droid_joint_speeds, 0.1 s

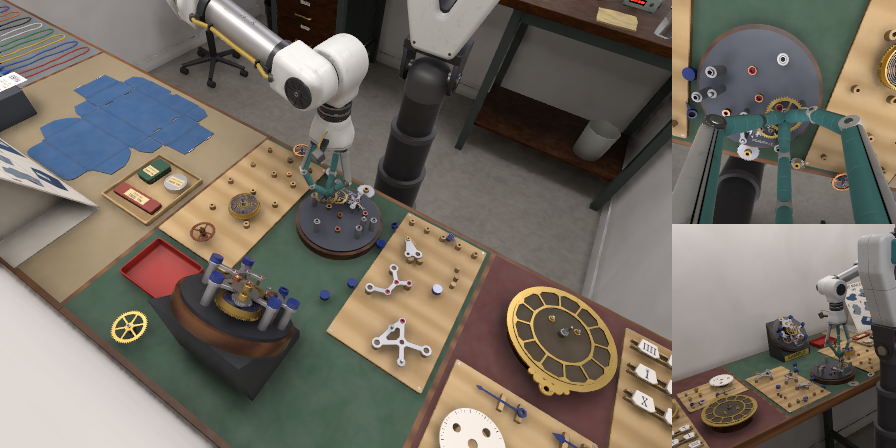R joints 80 39 -104 120 -107 77 12, 334 -75 946, 0 0 -100, -30 -95 0, 0, tips 0 -6 198, 6 3 198, -5 4 198. Torso joints 504. Camera 827 175 1547, -56 -25 -79, -50 86 8

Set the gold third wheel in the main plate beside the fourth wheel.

[0.00, 0.00, 0.00, 0.00, 0.00, 0.00, 0.00, 1.00, 0.000, 0.000, 0.000, 0.000, 0.000, 0.000, 0.000, 0.000, 0.000, 0.000]
